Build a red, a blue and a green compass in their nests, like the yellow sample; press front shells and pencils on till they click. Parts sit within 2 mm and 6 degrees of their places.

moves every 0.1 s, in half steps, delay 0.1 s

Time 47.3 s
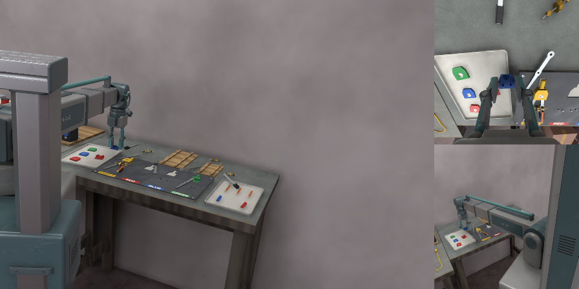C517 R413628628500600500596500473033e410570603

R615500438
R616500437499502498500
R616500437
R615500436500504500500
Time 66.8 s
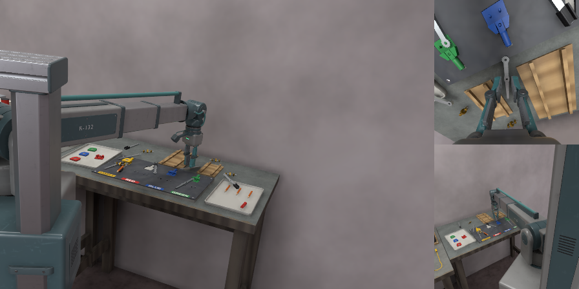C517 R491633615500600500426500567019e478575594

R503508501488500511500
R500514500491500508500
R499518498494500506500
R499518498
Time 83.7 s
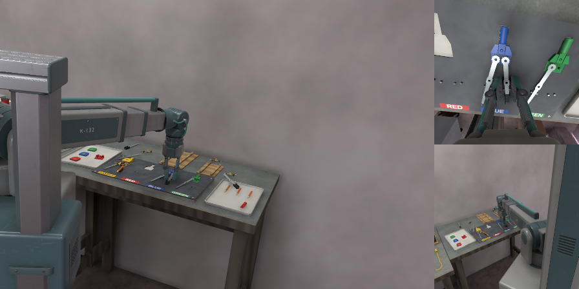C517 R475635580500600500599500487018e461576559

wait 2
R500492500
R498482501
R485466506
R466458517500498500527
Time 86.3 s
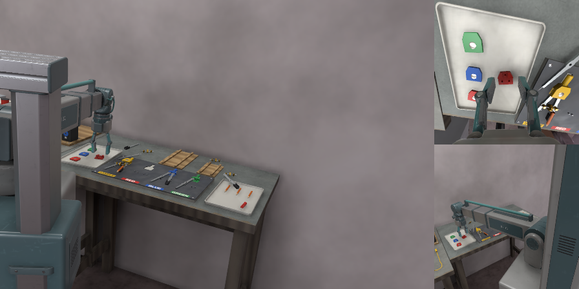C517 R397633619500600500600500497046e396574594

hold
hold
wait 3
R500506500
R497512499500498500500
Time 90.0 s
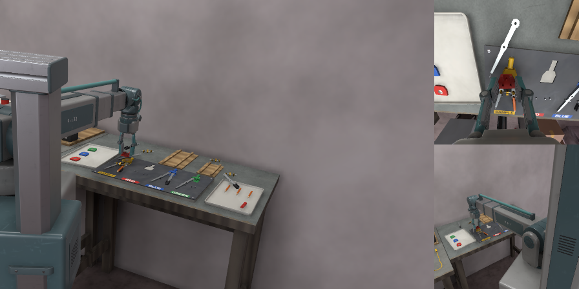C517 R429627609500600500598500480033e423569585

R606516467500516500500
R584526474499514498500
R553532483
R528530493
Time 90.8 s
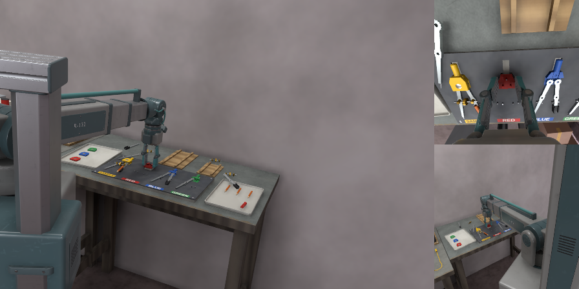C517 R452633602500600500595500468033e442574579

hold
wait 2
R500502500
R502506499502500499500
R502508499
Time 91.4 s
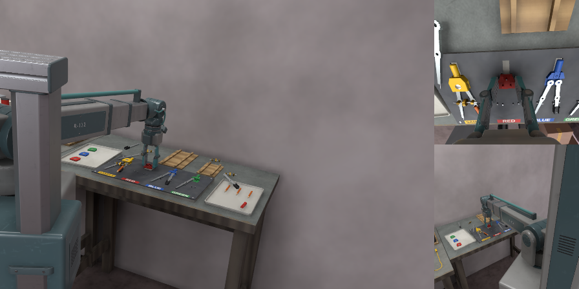C517 R452634602500600500595500468033e442575579

R502508499
R500508500
R500508500
hold
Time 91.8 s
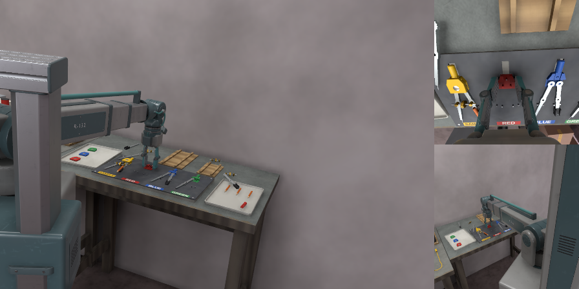C517 R452635602500600501595500468033e442576578

hold
R500502500
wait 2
R500500500500500500510
R500500500500500500508
hold
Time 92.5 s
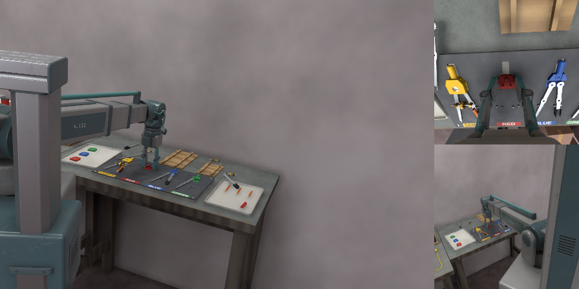C517 R452635602500600501595500468033e442576578

hold
hold
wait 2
R500492500
R503484498
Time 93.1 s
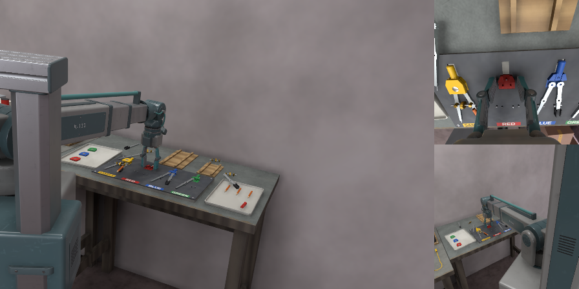C517 R452635602500600501595500468041e442576578

R521472488
R543468475500502500480
R574474457
R599486443500504500500
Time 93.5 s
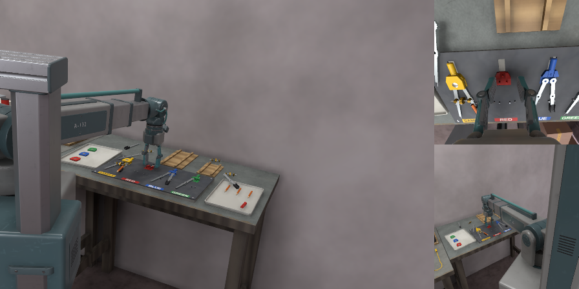C517 R455632600500600501595500467041e445573577

R613496432500504500500
R618500429500504500500
R618500429500504500500
R619500431499504498500
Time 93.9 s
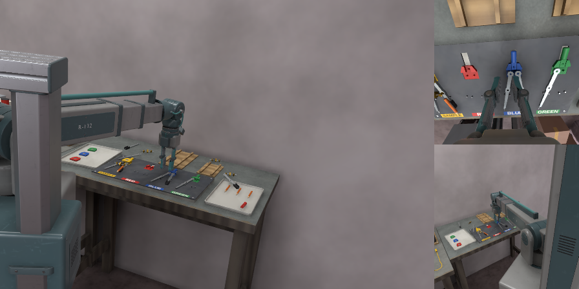C517 R472630590500600501594500465021e460572568

R621500430499504498500
R621500430499504498500
R620500428
R618500429499504498500
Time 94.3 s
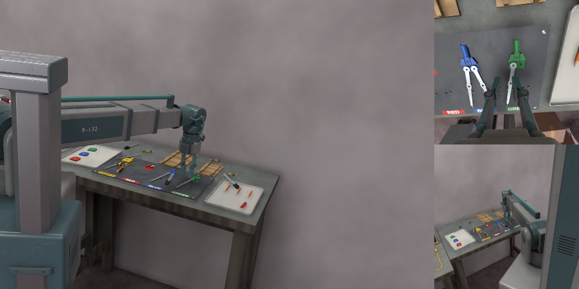C517 R493630578500600501593500463021e477572558

R619500431497504499500
R619500431497504499500
R621500430500504500500
R620500428500504500500
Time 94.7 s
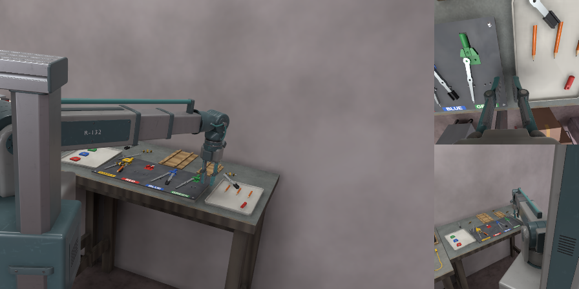C517 R513630566500600500592500461021e495572549

R617500430500504500500
R611500436499504498500
R595504445499504498500
R578510455
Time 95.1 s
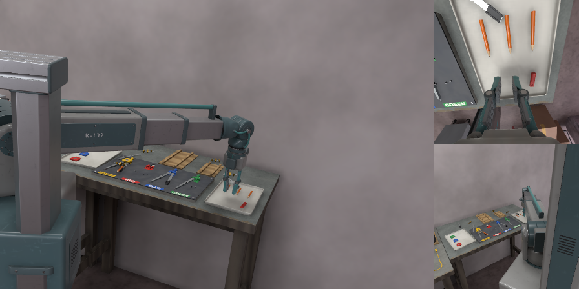C517 R533630554499600501591501459021e513572539

R552516470
R531520482
R514516492
R504512495
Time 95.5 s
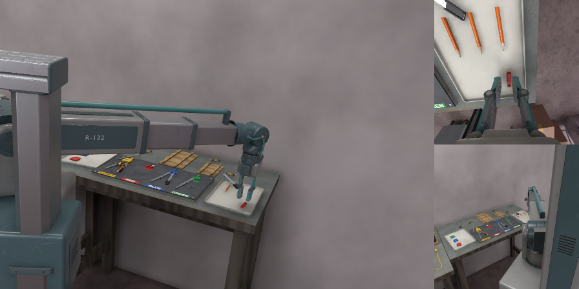C517 R544632548500600500591500458021e523574535

hold
R500502500
hold
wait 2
R500508500
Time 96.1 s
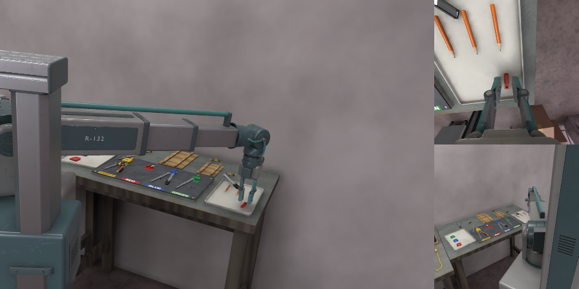C517 R545634548500600500591500458021e523575534

R500518500
R501522502
R501520502
hold
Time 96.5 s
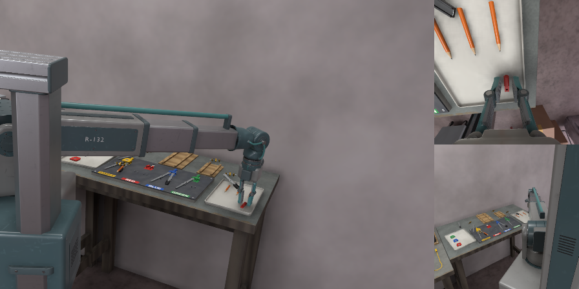C517 R545636548500600500591500458021e524577534

R500506500
hold
R500502500500500500487
hold
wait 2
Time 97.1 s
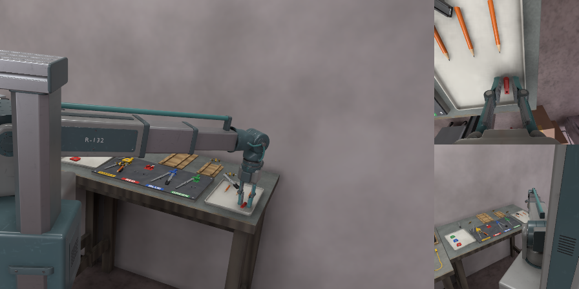C517 R545638548500600500591500458021e524578535

hold
hold
hold
hold
hold
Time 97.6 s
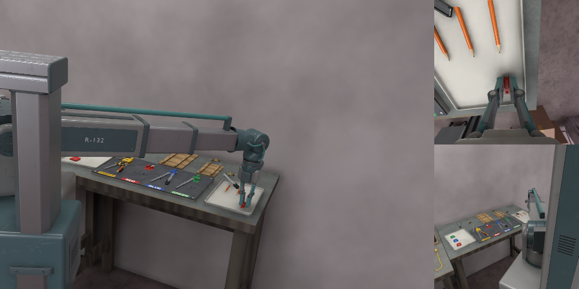C517 R545638548500600500591500458011e524578535

R500500500500500500497
hold
hold
R500492500
R498484501
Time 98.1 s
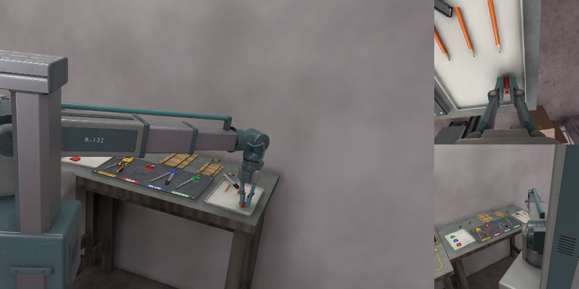C517 R545638548500600500591500458010e524578535

R488466507
R475452517
R447454535500498500500
R420468553
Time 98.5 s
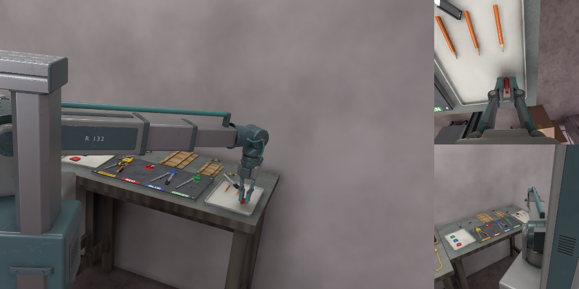C517 R543633549500600500591500458010e522574535

R400484567500496500500
R391492572500496500500
R390498573
R390500573501496502500
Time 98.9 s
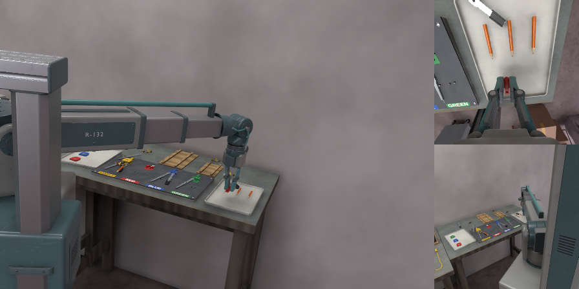C517 R528629559501600500591499460010e508571544

R391500575501496502500
R391500575
R391500575500496500500
R390500573
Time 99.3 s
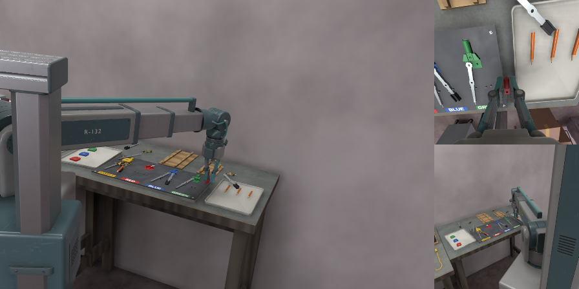C517 R510629572500600500592500462010e492570554

R390500573500496500500
R390500573501496502500
R392500574501496502500
R392500574501496502500
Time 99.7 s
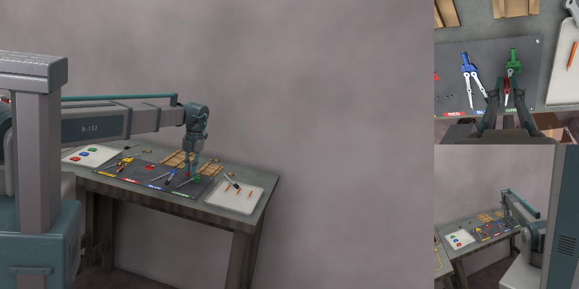C517 R491629584501600500593499464010e475570564

R390500573
R390500573500496500500
R395500570
R402502566501496502500
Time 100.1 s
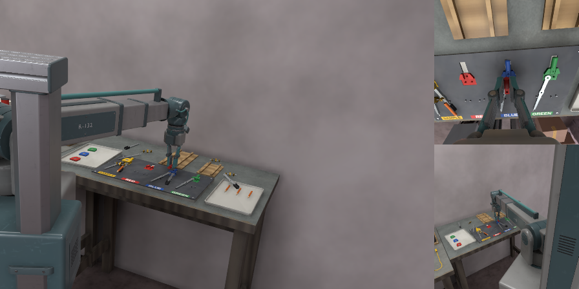C517 R472629597500600500594500465010e460570575

R416508555
R434516545501498502500
R457522529
R477524516
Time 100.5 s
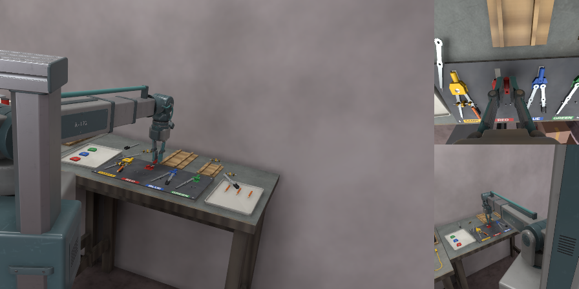C517 R457630607500600500594500467010e447571584

R490518506
R497512502
hold
hold
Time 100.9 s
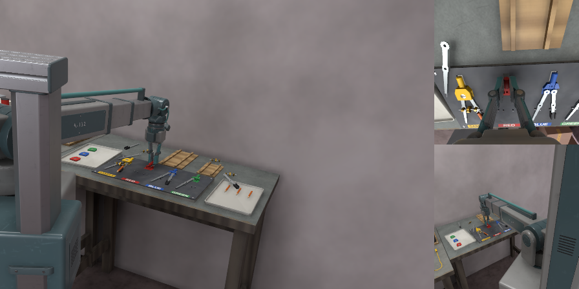C517 R454633609500600500594500467010e445574586

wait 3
R500502500
R502506499502500499500
R502508499
R500508500
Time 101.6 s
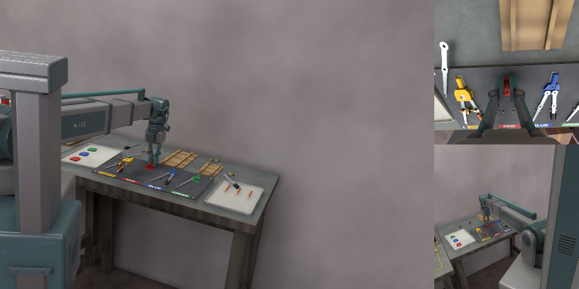C517 R454634609500600500594500467010e445575586

R500508500
R501508502
R500508500
R500506500
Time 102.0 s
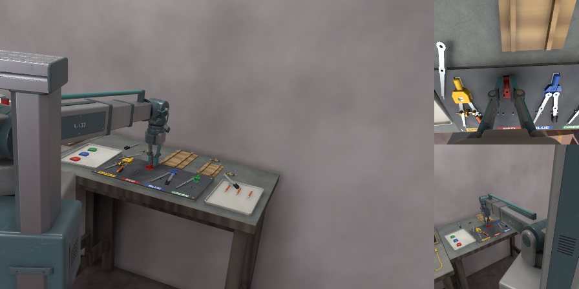C517 R454635609500600501594500467010e445576585

hold
hold
R500502500500500500508
R500500500
hold
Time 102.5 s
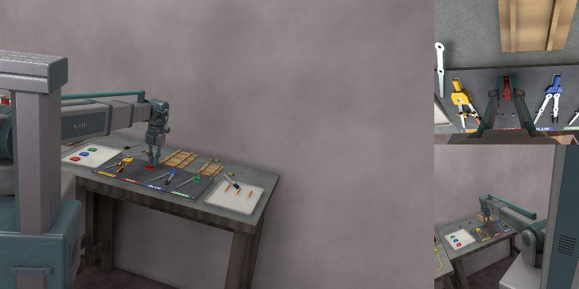C517 R454636609500600501594500467010e445576585

hold
hold
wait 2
R500492500
R498484501500502500500
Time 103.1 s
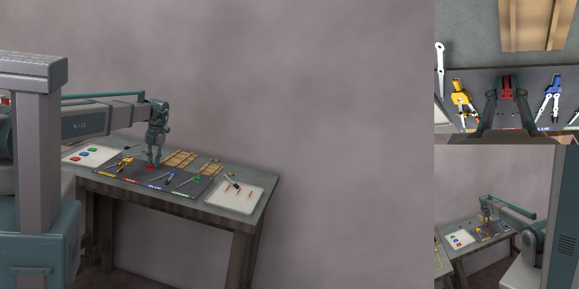C517 R454635609500600501594500467018e445576585

R485470511500506500500
R467464523500514500500
R442470540500526500500
R423482554498534501500
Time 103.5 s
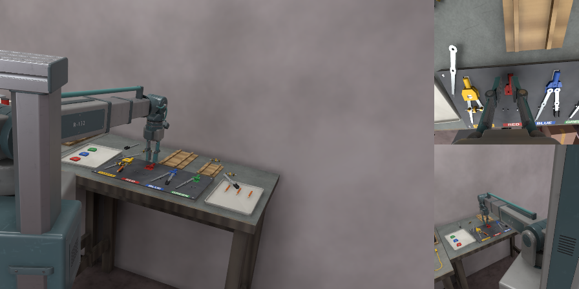C517 R451631611500600501593500463018e443573587

R412494560498538501500
R415498561500538500500
R424500553500534500500
R437502543500528500500
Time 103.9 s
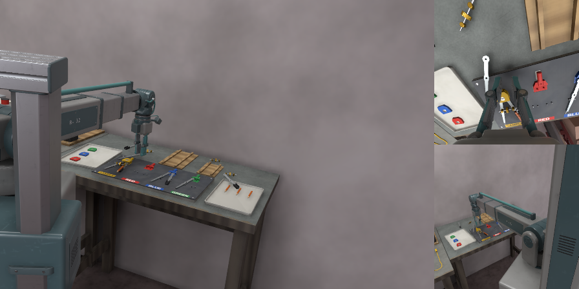C517 R437629621501600500582500443018e432571596

R455508530501518502500
R473512518501510502500
R487512510501506502500
hold
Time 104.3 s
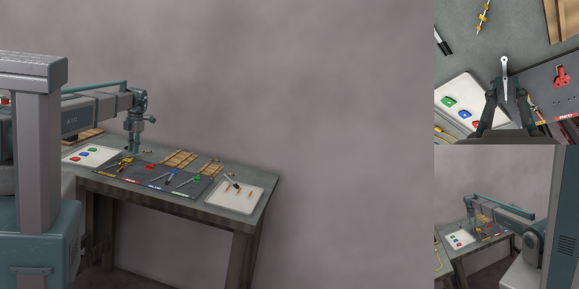C517 R430631626500600500576500435018e424572601

R498504501
hold
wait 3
R501506502
R503512505
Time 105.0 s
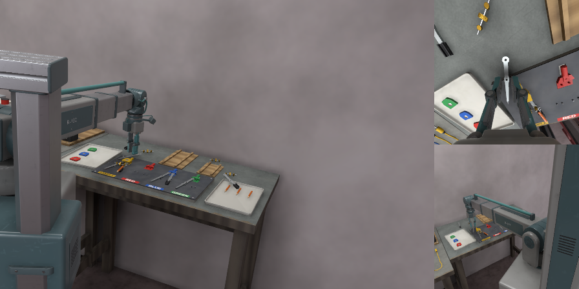C517 R429631626500600500575500434018e424573602

R503518505
R502520503
R502518499
R500514500
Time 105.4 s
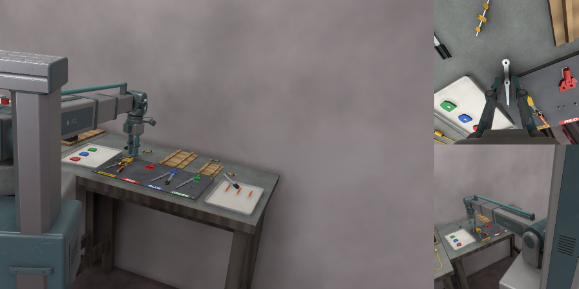C517 R430634627500600500575500434018e424575602

hold
hold
R500500500
R500500500500500500490
hold
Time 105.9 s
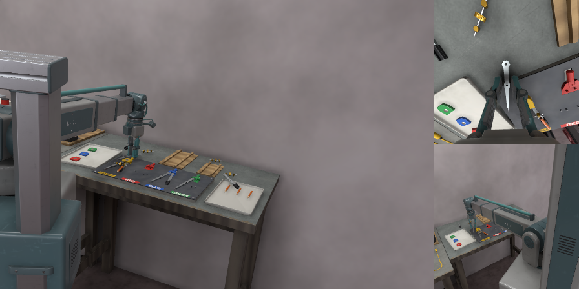C517 R430635627500600500575500434018e424576602

hold
hold
hold
hold
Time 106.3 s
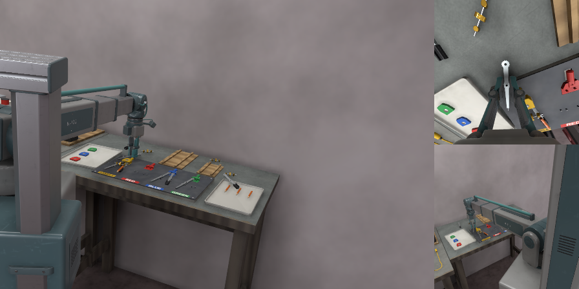C517 R430635627500600500575500434011e424576602

R500500500500500500497
hold
hold
R500494500
R501484497
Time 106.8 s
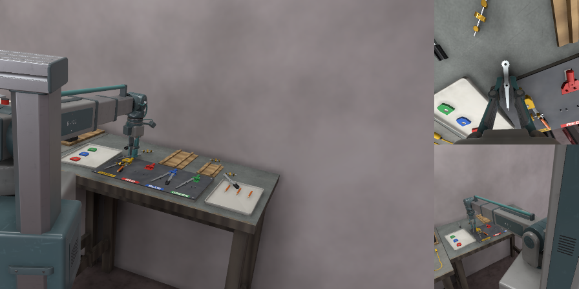C517 R430635627500600500575500434010e424576602

R506466490500498500500
R511454475500496500500
R524458445500492500500
R536472414500486500500
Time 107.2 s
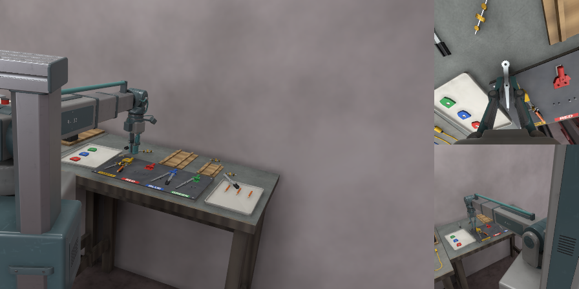C517 R431630624500600500576500435010e425572601

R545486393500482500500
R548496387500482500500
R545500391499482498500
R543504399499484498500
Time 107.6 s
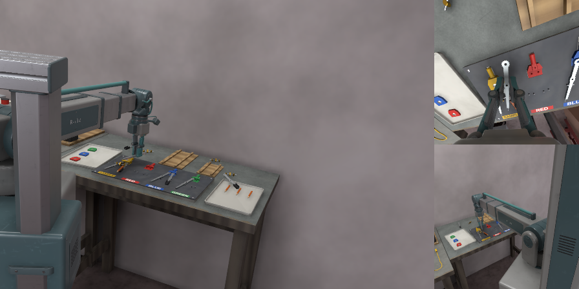C517 R438627607500600501582501443010e430569585

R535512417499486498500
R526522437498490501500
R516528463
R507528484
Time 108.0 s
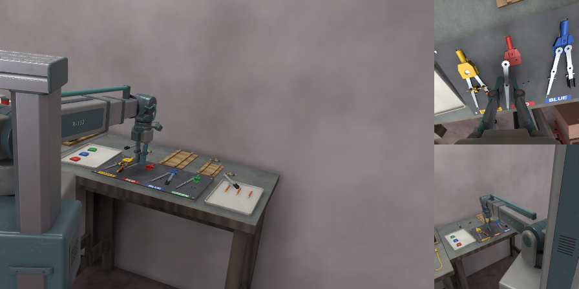C517 R444630593500600500586500449011e435571571

R502520496500498500506
R500512500
hold
hold
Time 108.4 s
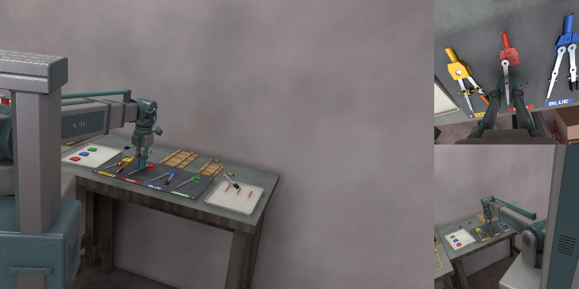C517 R444633592500600500587500450007e436574569

hold
hold
R498488497502500499512
R496480493505498497500
R495482491507498496500
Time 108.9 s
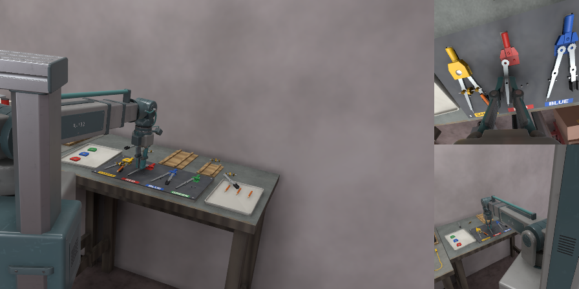C517 R444632592500600501587500450008e435574569

R495492491507498496500
R497500495
R498502497502498499500
hold
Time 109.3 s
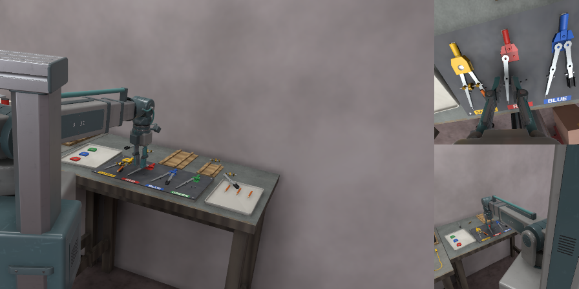C517 R443631591502600504587500451019e434572565

hold
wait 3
R500510500
R500518500499500498500
R500522500
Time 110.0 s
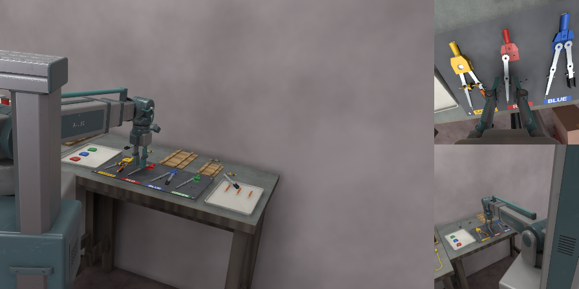C517 R443631591502600504588500452019e433572565

R500518500
R500512500
hold
hold
